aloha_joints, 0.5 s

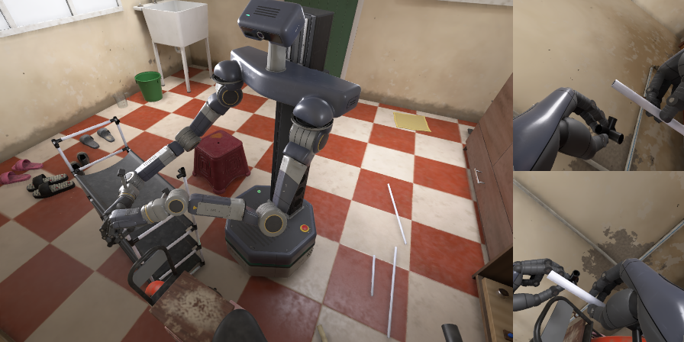R joints 31 44 -55 40 138 -50 -21, 656 -101 646, 3 100 -3, 100 -3 -1, 7, tips 16 35 124, 23 57 125, 6 57 125, -11 43 56, -22 42 51. L joints 8 45 -48 73 7 -33 9, 691 -28 702, 62 -9 -78, -63 54 -57, 6, tips 14 -35 124, 24 -57 125, 5 -56 125, -10 -43 56, -22 -42 51. Torso joints 315. Base. Camera 667 600 1392, -50 -55 -67, -74 67 1
[0.137, 0.788, -0.831, 1.267, 0.118, -0.584, 0.158, 0.07, 0.014, -0.035, 0.124, 0.024, -0.057, 0.125, 0.005, -0.056, 0.125, -0.010, -0.043, 0.056, -0.022, -0.042, 0.051, 0.542, 0.772, -0.955, 0.702, 2.411, -0.879, -0.363, 0.07, 0.016, 0.035, 0.124, 0.023, 0.057, 0.125, 0.006, 0.057, 0.125, -0.011, 0.043, 0.056, -0.022, 0.042, 0.051, 0.315, 0.000, 0.000, 0.000]

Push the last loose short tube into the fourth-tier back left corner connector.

[0.100, 1.100, -0.815, 1.177, 0.593, -0.955, 0.005, 0.00, 0.018, -0.058, 0.115, 0.021, -0.043, 0.119, 0.005, -0.047, 0.121, -0.010, -0.043, 0.056, -0.022, -0.042, 0.051, 0.542, 0.771, -0.956, 0.700, 2.410, -0.879, -0.363, 0.00, 0.016, 0.054, 0.117, 0.022, 0.046, 0.121, 0.006, 0.048, 0.121, -0.011, 0.043, 0.056, -0.022, 0.041, 0.052, 0.315, 0.000, 0.000, 0.000]
